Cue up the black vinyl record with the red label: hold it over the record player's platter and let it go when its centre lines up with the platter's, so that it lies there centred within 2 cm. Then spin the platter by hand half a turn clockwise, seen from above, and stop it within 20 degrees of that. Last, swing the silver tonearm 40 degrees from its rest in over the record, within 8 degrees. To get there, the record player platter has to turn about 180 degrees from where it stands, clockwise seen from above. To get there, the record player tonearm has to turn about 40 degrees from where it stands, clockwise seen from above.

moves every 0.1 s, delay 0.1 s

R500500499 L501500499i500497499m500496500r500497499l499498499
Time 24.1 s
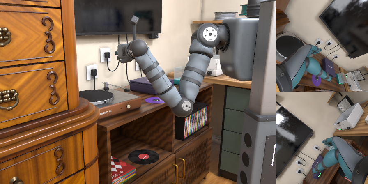C514 R626525609400502510510500600096t515488623i521606624m504606625r487607622l472604602e705544526 L496522523541512590591487460096t515512623i521394624m504394625r487393622l472396602e539567466

Li501493497m500485496r498485494l497495497
R501499499 Li502494497m500485495r497485494l496496497
R501499499 L500499499i503494497m501485494r497486493l496496497
Li502494497m501485493r498486491l497496497
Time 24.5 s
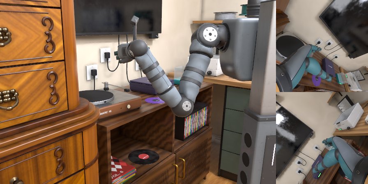C514 R626525609400502510510500600096t515488623i521606624m504606625r487607622l472604602e705544526 L496522523541512590591487460096t515512623i523391623m504378621r485378615l468391599e539567466

Lm500485492r498487491l497494495
Li501494497m500487492r499487490l497494495
Li501494497m500491494r499489490l498495495
Li501494497m500494497r499491492l498494494
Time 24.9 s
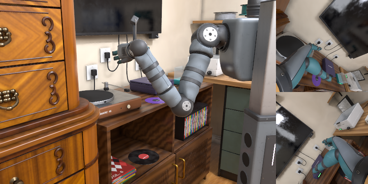C514 R626525609400502510510500600096t515488623i521606624m504606625r487607622l472604602e705544526 L496522523541512590591487460096t515512623i524388622m504361611r483361603l464384594e539567466

Li500494497m500496498r499494494l498495494
Li500494497m500496498l498494493
Li500494496m500496497r500499499
Li501494496m500496497
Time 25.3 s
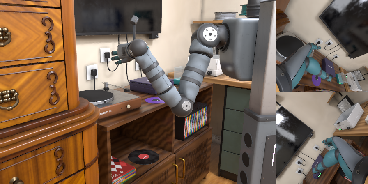C514 R626525609400502510510500600096t515488623i521606624m504606625r487607622l472604602e705544526 L496522523541512590591487460096t515513623i524382619m504355608r482355597l462378586e539567466

Li501494496m500496498
hold
Li500494496m500497498
L501500498i500494496m500496496
Lm500496496
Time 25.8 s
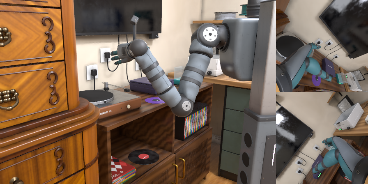C514 R626525609400502510510500600096t515488623i521606624m504606625r487607622l472604602e705544526 L496522523541512590591487460096t515512623i524380617m504350605r482355597l462377585e539567466

Li501494496
Li501494496
Li501494496
R500500499 Li500494496
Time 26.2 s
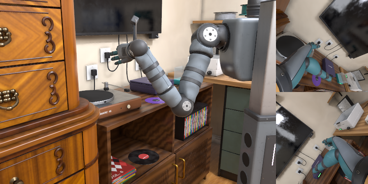C514 R626525609400502510510500600096t515488623i521606624m504606625r487607622l472604602e705544526 L496522523541512590591487460096t515512623i525374614m504347602r482355597l462377585e539567466

R500505499e500506500 L501505499i500495496e500506500
R501514499e500515500 L501514499i500495495e500514500
R501521499e499521500 L500520499i501495495e501520501
R501524499e499523499 L500524499i501495495e503522501
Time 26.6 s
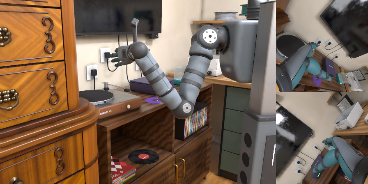C514 R626529609400502510510500600096t515488623i521606624m504606625r487607622l472604602e705550525 L496526523541512590591487460096t515512623i525369610m504347602r482355597l462377585e539572466

R500523499e499522499 L500524499i501495495e503522501
R500520499e499521500 L501520499e501520501
R500515499e500518501 L501515499i500495495e497518499
R501508499e502511502 L500508499i500495495e495512498
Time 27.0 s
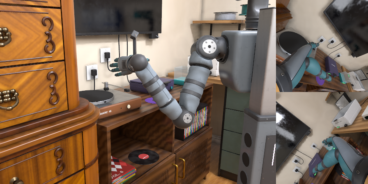C514 R626539609400502510510500600096t515488623i521606624m504606625r487607622l472604602e705559525 L496536523541512590591486460096t515512623i526368609m504347602r482355597l462377585e540581466

hold
Li501495495
Li501495495
L501500499i501495495
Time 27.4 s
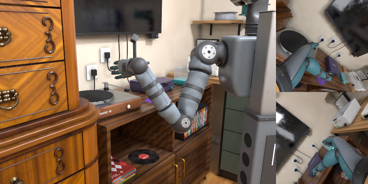C514 R626540609400502510510500600096t515488623i521606624m504606625r487607622l472604602e705560526 L496537523541512590591487460096t515512623i526365607m504347602r482355597l462377585e539582466

Li500495495
L502501500500502502500i500495495
L503503501499504504500i500495495
L504506503497508507500i501496495
